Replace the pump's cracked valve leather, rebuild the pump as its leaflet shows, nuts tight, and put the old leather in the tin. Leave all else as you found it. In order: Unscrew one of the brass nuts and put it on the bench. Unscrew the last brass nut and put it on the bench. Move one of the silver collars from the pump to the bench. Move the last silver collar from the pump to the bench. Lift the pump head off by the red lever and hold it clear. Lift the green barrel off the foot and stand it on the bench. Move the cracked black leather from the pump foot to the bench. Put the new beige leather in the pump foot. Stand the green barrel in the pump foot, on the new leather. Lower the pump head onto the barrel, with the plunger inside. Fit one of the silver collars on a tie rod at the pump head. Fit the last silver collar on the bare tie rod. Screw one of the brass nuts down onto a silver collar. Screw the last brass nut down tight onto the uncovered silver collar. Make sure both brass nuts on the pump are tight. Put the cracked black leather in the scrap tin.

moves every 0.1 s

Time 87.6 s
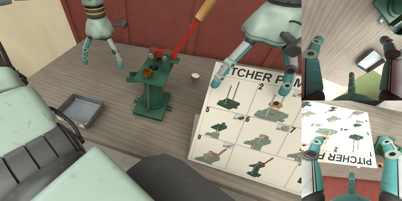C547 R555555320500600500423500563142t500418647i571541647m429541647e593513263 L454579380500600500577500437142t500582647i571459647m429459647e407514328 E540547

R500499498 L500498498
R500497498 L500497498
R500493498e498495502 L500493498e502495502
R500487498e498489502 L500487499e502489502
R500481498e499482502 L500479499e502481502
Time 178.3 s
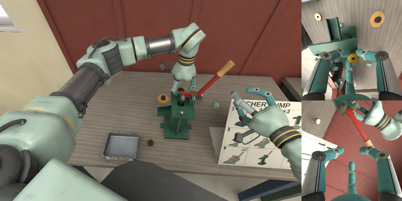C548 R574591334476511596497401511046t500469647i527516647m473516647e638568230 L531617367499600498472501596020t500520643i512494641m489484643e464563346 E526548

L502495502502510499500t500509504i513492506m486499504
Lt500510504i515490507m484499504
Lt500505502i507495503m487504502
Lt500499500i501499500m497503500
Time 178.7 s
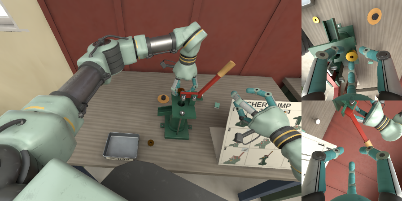C548 R574591333476511596497401511046t500469647i527516647m473516647e638568230 L532616367500600500478500597045t500530647i526485648m472485647e465562346 E526548

Lt500498499i498501499m502502499
hold
Lt500498500
Lt500495500i495503500m508504500
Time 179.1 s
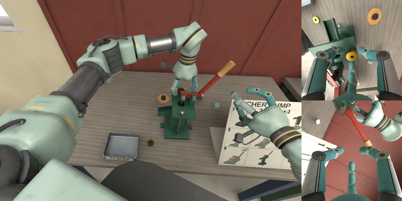C548 R574591333476511596497401511046t500469647i527516647m473516647e638568230 L532616367500600500478500597039t500527647i524486647m475486646e465562346 E526548

Lm509505500
Lt500495500m504502500
Lt500495500i495503500m502501500
Lt500499500i497502499m503502499
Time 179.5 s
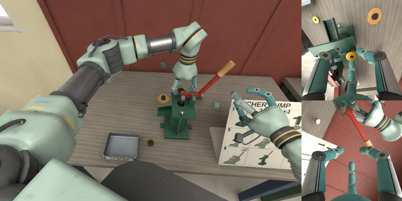C548 R574591333476511596497401511046t500469647i527516647m473516647e638568230 L532616367500600500478500597027t500521647i519489647m481489647e465562346 E526548

Lt500496498i493504497m508505497
L499499499m509505496
Lt500495497i494503497m509505496
L499498499500498500500t500494497i493504496m510506495
L498497499500494500500t500493497i491505496m511506495e504505499
L498496499500490500500
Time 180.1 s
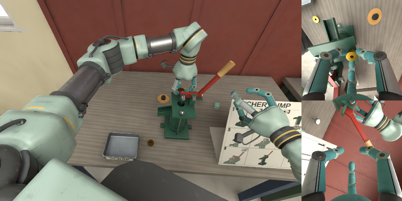C548 R574591333476511596497401511046t500469647i527516647m473516647e638568230 L532616367500600500477500597024t500521646i517491646m482490646e465562346 E526548

L498495499500489499500t500493497i491504496m512507494
L499495499500491499500t500492496i489505494m513509493
Lt500490496i487505493m515510492
L499495499500497500500i486505493m515511491
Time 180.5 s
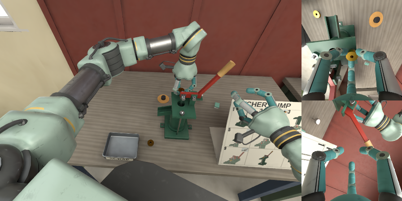C548 R574591333476511596497401511046t500469647i527516647m473516647e638568229 L532616367500600500465500594023t500520645i517492645m483489646e465564345 E526548

hold
hold
L499498499m515512491
Li486504493
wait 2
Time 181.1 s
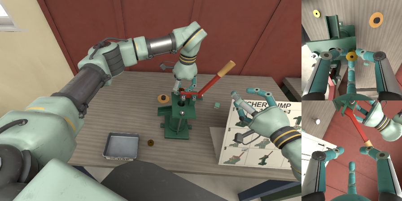C548 R574590333476511596497401511046t500469647i527516647m473516647e638568230 L532616367500600500464500593023t500519645i517492645m483489646e465564345 E526548

hold
L499499499
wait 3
L499497499500498500500t500494497i490502496m510508495
L499495499500496500500t500499499i498500499m502502499
L498497500499495500500t500501500i501499500m499500500
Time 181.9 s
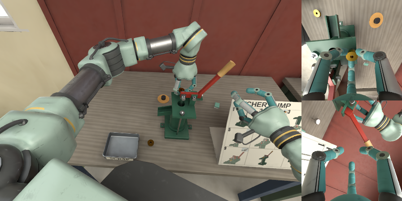C548 R574591333476511596497401511046t500469647i527516647m473516647e638568230 L532616367500600500463500593023t500520645i517492645m483489646e465564345 E526548

L498499500499494500500t500502500i502499500m498499500
L497503499499494500500t500503500i502499500m497498500
L495505500499494500500t500506501i504497500m495497500
L485504508t500509501i508495501m492496500
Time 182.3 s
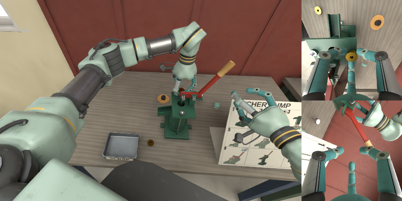C548 R574591333476511596497401511046t500469647i527516647m473516647e638568230 L532616367500600499456501590031t500524646i520490646m479487647e465565345 E526548

L473501515i507495501
L460499516t500505500
L452499508i503498500
L460500488m508505498
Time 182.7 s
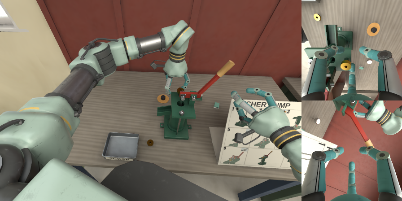C548 R574591333476511596497401511046t500469647i527516647m473516647e637568230 L523617372500600499455501589052t500531646i526485647m463481648e455565346 E526548

L478499469t500501500i501499500m511503498
L508498467m507501498
L531500478m505498499
L540499499m500498500
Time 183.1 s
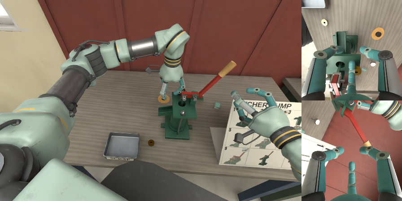C548 R574590333476511596497401511046t500469647i527516647m473516647e639568230 L519617364501600498455502589045t500532646i527484647m475486645e453566346 E526548

L534500513
L514500523m491498503
L493499526m491500503
L469498522m492504502
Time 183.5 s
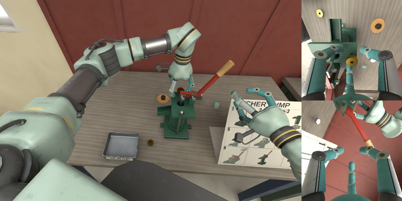C548 R574591334476511596497401511046t500469647i527516647m473516647e637568230 L527617369500600497456502590051t500532646i527484647m472475647e461564346 E526548

L455499512m498508500
L459500491m506512499
L475500470m515512497e476511499
L507498467m512507497
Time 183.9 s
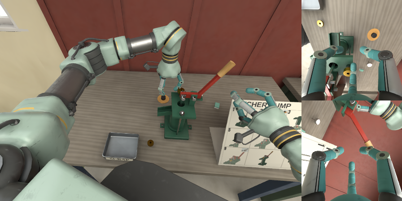C549 R574591333476512596497401511046t500469647i527516647m473516647e638568229 L516617368501600498454502589050t500532646i527484647m466488647e450565345 E526548

L531499477500502501500t500496500i496502500m509499499
L539500494500508501500t500499500i499501500m503495500
L536499504501514501500t500495499i493504498m502497500
L526498511501518500500t500491497i488507495m506504498
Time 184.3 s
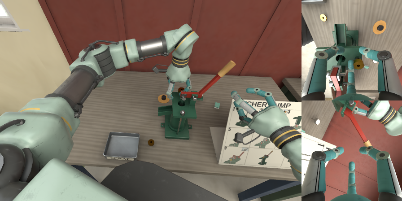C548 R574590334476511596497401511046t500469647i527516647m473516647e638568231 L527617365500600498461502592040t500529646i525486646m479484645e459566347 E526548

L519497512502518500500t500486496i483510493m512511495
L511497508501513500500m512510495
Lt500506503i508495504m494500503
L502496502501503499500t500508503i512492505m490499503
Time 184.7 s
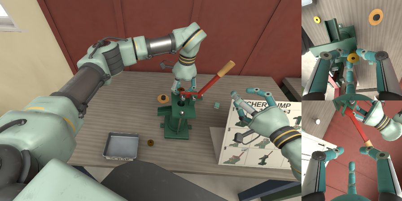C548 R574590333476511596497401511046t500469647i527516647m473516647e638568230 L532616367499600499477501597024t500522645i514492643m485485644e465563346 E526548

Lt500509503i513492505m489499503
Lt500503501i505497502m494500501
Lt500499500m498501500
L498499498m501502500
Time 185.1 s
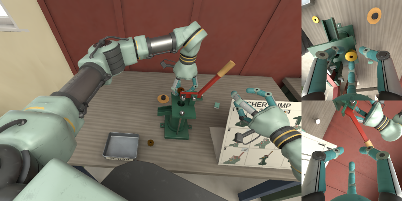C548 R574591333476511596497401511046t500469647i527516647m473516647e638568230 L532616368500600500478500598042t500529647i525485647m475485647e465563345 E526548

Lt500494499i495503499m504502499
Lt500494500i495503500m506504500
Lt500494500i495503500m505502500
Lt500495500i495503500m504502500
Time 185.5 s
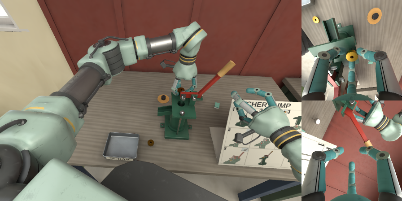C548 R574590333476511596497401511046t500469647i527516647m473516647e638568230 L532616367500600500478500597031t500523647i521488647m479488647e465563346 E526548

Lt500496500i495503500m505502500
Lt500496498i495503498m505503498
Lt500492496i489506494m511506495
Lt500487493i484509490m516510491
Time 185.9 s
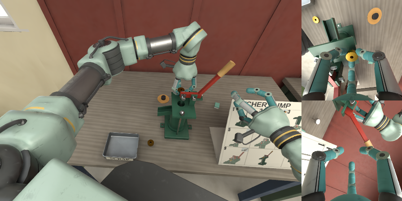C548 R574591333476511596497401511046t500469647i527516647m473516647e638568230 L532616367500600500478500597024t500520646i518490647m482489647e465563346 E526548

Li484509491
L499497499500496500500t500488495i485509492
L499496499500492500500
L499495499500489500500
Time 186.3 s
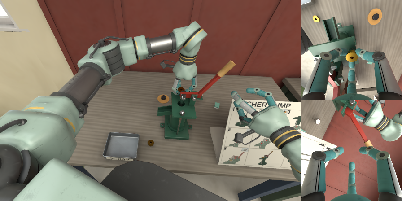C548 R574591333476511596497401511046t500469647i527516647m473516647e638568230 L532616367500600499474500597023t500519646i517490646m482490646e465563345 E526548

L499496499501489500500
L499497499
L499498499500496500500
hold
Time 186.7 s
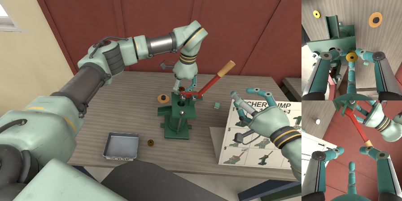C548 R574591333476511596497401511046t500469647i527516647m473516647e638568230 L532615367500600500465500594023t500519646i517490646m482490646e465563345 E526548

hold
hold
hold
L498493499
L496489499
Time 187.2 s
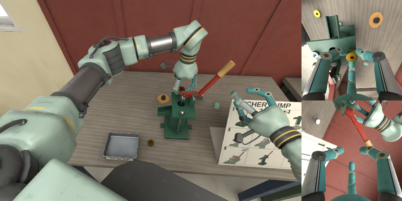C548 R574591333476511596497401511046t500469647i527516647m473516647e638568230 L532615367500600500464500593023t500519646i517490646m482490646e465563345 E526548

L485489500
L472493503
L455498507i487509493
L446503511
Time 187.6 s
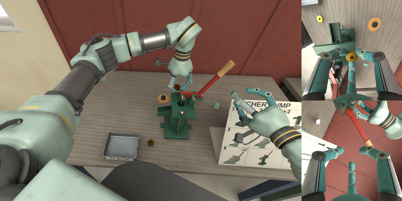C548 R574591333476511596497401511046t500469647i527516647m473516647e638568230 L525612368500600500464500593023t500519646i517490646m482490646e458561346 E526548

L447518513500502500500
L454535514500503500500
L464549513500505500500
L471555512500505500500
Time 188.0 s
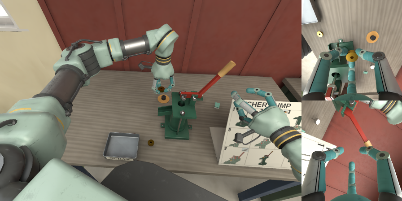C548 R574590333476511596497401511046t500469647i527516647m473516647e638568230 L511620373500600500466500594023t500519646i517491646m482490646e444567346 E526548

L478558509500505500500
L483560507500505500500
L489562503500505500500e501539489
L493562501501505500500
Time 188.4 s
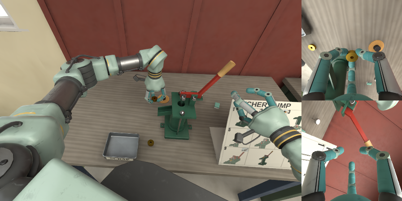C548 R574591333476512596497401511046t500469647i527516647m473516647e638568230 L502643376500600499473501596023t500519646i517491646m482490646e440578343 E526548

L497556499501504500500
L499548499501504500500
L500537499
L500529499t500491496i490506495m512507494
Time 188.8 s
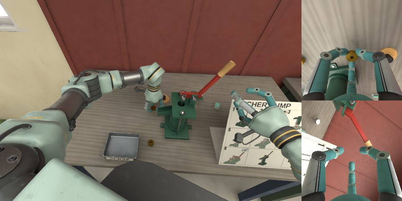C548 R574591333476511596497401511046t500469647i527516647m473516647e638568230 L502661376500600499478500597023t500519646i517491646m482490646e443588339 E526548

L499518499t500497499i496502499m504503499
L499510499t500501500i501500500m499500500
Lt500502500i502499500m498499500
L500501499t500503500i503499500m497498500
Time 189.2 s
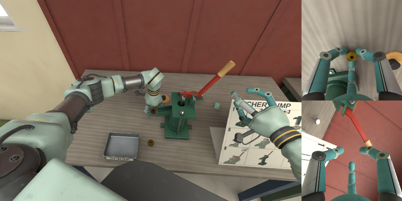C548 R574591333476511596497401511046t500469647i527516647m473516647e638568230 L502666376500600500478500598025t500520646i518490646m482489646e444591338 E526548

Lt500504500i503498500m496498500
Lt500507500i506496500m494497500
Lt500508501i507496501m493496501
Lt500508501i507496501m493496501
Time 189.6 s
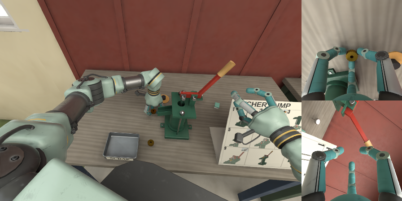C548 R574591334476511596497401511046t500469647i527516647m473516647e638568230 L502666377500600500478500598033t500524646i521488646m479487646e445591338 E526548

L499495498t500509501i508495501m492496501
L499484497t500508501m493496501
L499468495500498500500t500498501i498501501m502501501
L501451491500493499500t500495500i496502500m504502500
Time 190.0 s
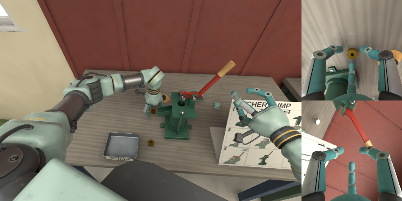C548 R574591333476512596497401511046t500469647i527516647m473516647e638568230 L502662376500600500478500597050t500533647i528484647m471483647e443589339 E526548

L501442485500489500500t500494500
L503437481500487500500t500494500i495503500m505503500
L503437477500486500500t500498499i498501499m502501499
L504439472499485500500t500494498i493504498m507504498
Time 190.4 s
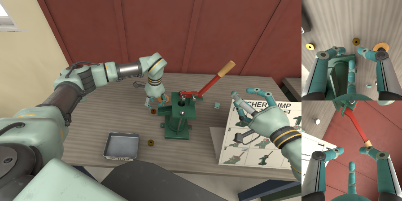C548 R574591333476511596497401511046t500469647i527516647m473516647e638568230 L503642371500600501464499593036t500525647i522487647m477487647e438580342 E526548

L505443466499485500500t500499500i499501500m501501500
L507449459499485500500t500496499i496503499m504502499
L508455453499485500500t500494498i493504497m507504497
L509460448499485500500t500501501i501499501m500500501
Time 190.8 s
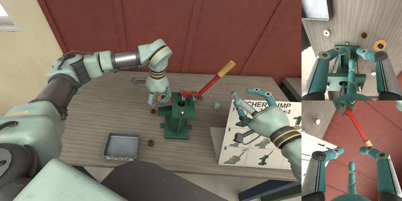C548 R574591333476511596497401511046t500469647i527516647m473516647e638568230 L505624358500600501448500586026t500521645i518490645m482489645e436572343 E526548

L512465447499486500500
L520470449499487500500
L532476459499489500500e538489506
L546486475e552491505
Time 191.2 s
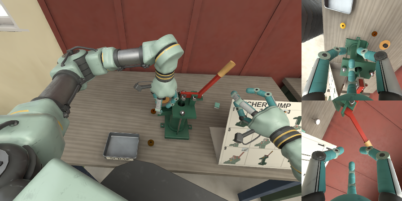C548 R574591334476511596497401511046t500469647i527516647m473516647e638568230 L512614342501600500435500576031t500524647i521488647m480488647e443569345 E526548

L553496490t500499500i499501500e556495502
L550505498
L537510500500500500500
L520516500
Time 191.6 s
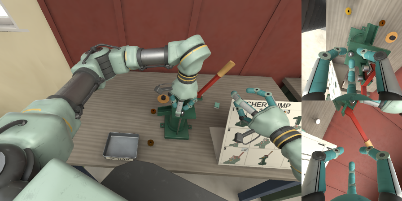C548 R574591334476511596497401511046t500469647i527516647m473516647e638568230 L528614339500600500433500574030t500523647i520489647m480488647e459568345 E526548

L507518499t500494500i495503500m505503500
L499514499
L498508499t500494500
Lt500495500i495502500m505503500
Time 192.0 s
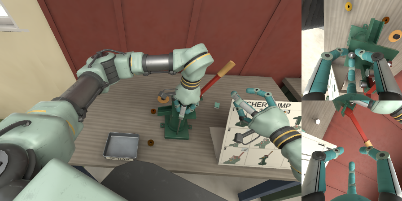C548 R574591333476511596497401511046t500469647i527516647m473516647e638568230 L531619339500600500433500575021t500518647i516491647m483490647e461572345 E526548

Lt500496498i496502498m504503498
Lt500494497i492505496m508505496
Lt500491495i489507493m511506493
Lt500492496i489506494m510505494
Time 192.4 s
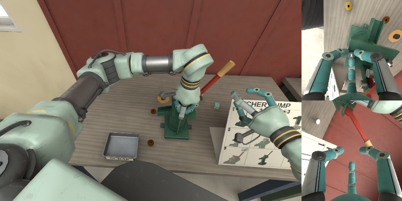C548 R574591334476511596497401511046t500469647i527516647m473516647e638568230 L531619339500600500433500575015t500515646i514492646m486492646e461572345 E526548

L498497500m510505495
L498489500
L499482499
L499477499
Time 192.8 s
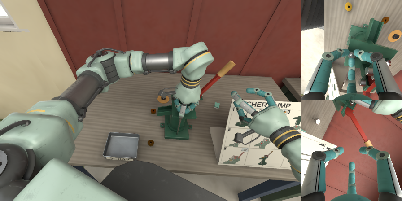C548 R574591333476511596497401511046t500469647i527516647m473516647e638568230 L530617339500600500433500574014t500514646i513492646m486492646e461570345 E526548

L494479498
L482485498
L467492498
L452499496
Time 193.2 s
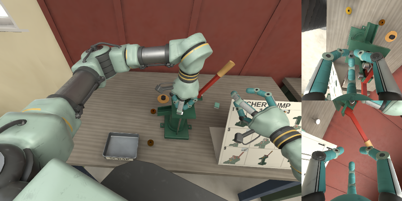C548 R574591333476511596497401511046t500469647i527516647m473516647e638568230 L526612339500600500433500575014t500514646i513492646m486492646e457567346 E526548

L449509490
L461526482
L479542475
L494553473
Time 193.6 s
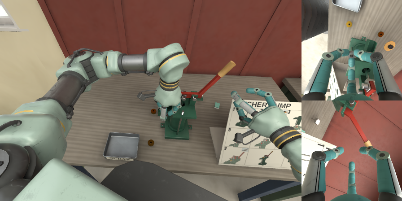C548 R574591333476511596497401511046t500469647i527516647m473516647e639568230 L513619334501600500433500575014t500514646i513492646m486492646e445573344 E526548

L501558474e501537490
L503560477e503536489
L502561479e502530490
L500561481e502529489
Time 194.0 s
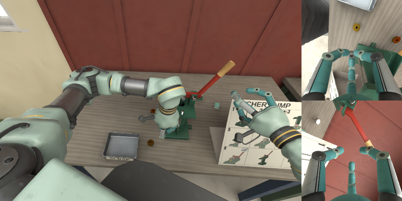C548 R574591334476511596497401511046t500469647i527516647m473516647e638568230 L513639326500600500433500575014t500514646i513492646m486492646e445585341 E526548

L500558483e503524490
L500552486e503522490
L500543489
L500534493
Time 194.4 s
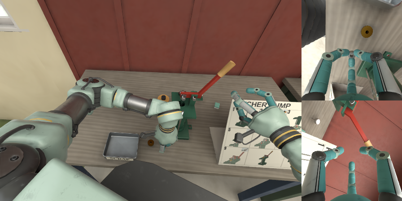C548 R574591334476511596497401511046t500469647i527516647m473516647e638568230 L514658321500600500433500575014t500514646i513492646m486492646e446593338 E526548

L499525496t500496498i494504497m506504497
L499516499t500499500i499501500m501501500
L499508500t500501500i501499500m499499500
Lt500502500i502498500m498498500
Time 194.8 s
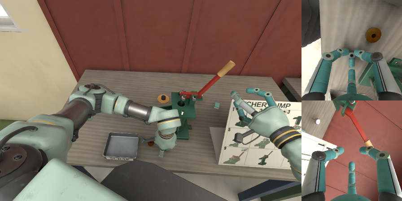C548 R574591334476511596497401511046t500469647i527516647m473516647e638568230 L514666321500600500433500575016t500516646i514492646m485492646e446597335 E526548

Lt500504499i503498499m497498499
Lt500507500i505497500m495497500
Lt500507500i505497500
Lt500504501i504498501
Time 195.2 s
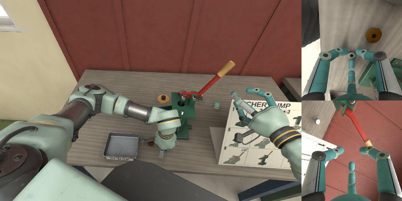C548 R574591334476511596497401511046t500469647i527516647m473516647e638568230 L514666321500600500433500575027t500522646i518489646m481489646e446598335 E526548

Lt500503501m498499501
Lt500501501m498499501
L500500500
Lt500501500
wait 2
L499487500t500503500i503498500m497499500
